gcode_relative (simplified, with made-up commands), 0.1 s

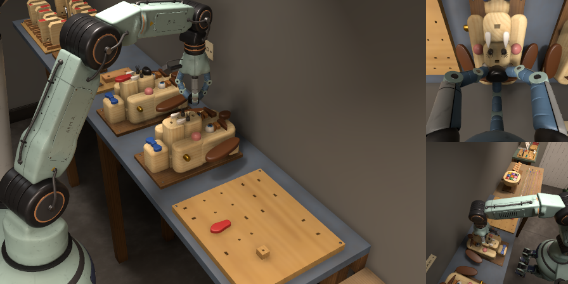R 473 223 197, 0 -1 -100, 38 93 -1, 26, tips 0 -25 146, 21 13 146, -12 6 146. Base. Camera -16 -933 957, 35 73 -59, 91 -42 2

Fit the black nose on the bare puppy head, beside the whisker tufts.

G91 G1 X0.0 Y0.0 Z0.0 A0.0 B0.0 C0.0 S11.1
M100 (thumb) 0.0 0.8 1.0
